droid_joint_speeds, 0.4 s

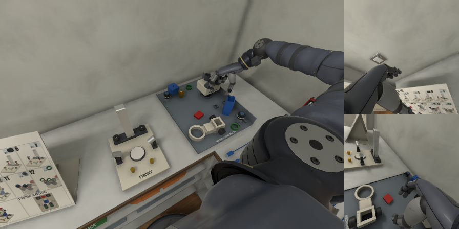R joints 90 99 -104 82 133 -63 -54, 375 -555 172, -14 26 -96, 89 45 -1, 49, tips 15 15 125, 24 79 126, 6 79 125, -10 40 66, -21 39 59. L joints 103 47 -70 104 75 -96 54, 550 200 443, 0 0 -100, -100 0 0, 96, tips 15 12 123, 21 -106 124, 4 -106 125, -13 -107 122, -28 -104 102. Torso joints 737. Base. Head -40 50. Camera 109 -50 644, 49 -41 -77, -64 -76 0

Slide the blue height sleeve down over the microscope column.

[-0.13, -0.24, -0.20, -0.84, 0.44, -0.50, -0.75, 0.49, 0.000, 0.000, 0.000, 0.000, 0.000, 0.000, 0.000, 0.000, 0.000, 0.000, 0.000, 0.000, 0.000, 0.000, 0.000, 0.00, 0.00, 0.00, 0.00, 0.00, 0.00, 0.00, 0.00, 0.000, 0.000, 0.000, 0.000, 0.000, 0.000, 0.000, 0.000, 0.000, 0.000, 0.000, 0.000, 0.000, 0.000, 0.000, 0.000, 0.000, 0.000, 0.000, 0.00, 0.00]
